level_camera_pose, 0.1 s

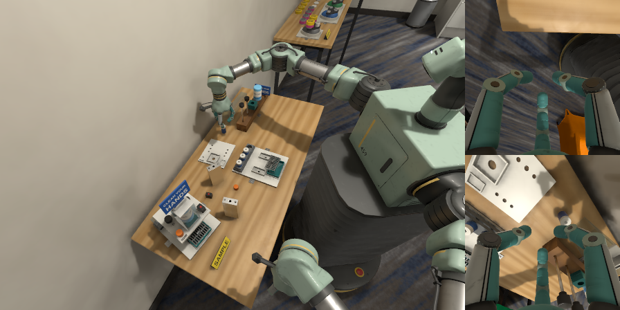R -99 751 791, 0 100 0, 16 0 99, 39, tips 0 -27 147, 24 14 146, -24 14 147. L 100 744 97, 0 100 0, -9 0 100, 34, tips 0 25 147, 22 -12 147, -22 -13 147. Base. Camera 884, -6 79 61, 100 7 0
R475688448500600500516500599039t500500500i500500500m500500500 L525686274500600500491500600034t500500500i500500500m500500500 B500500500

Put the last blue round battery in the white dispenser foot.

R472697461500600500515500599039t500499500m499501501
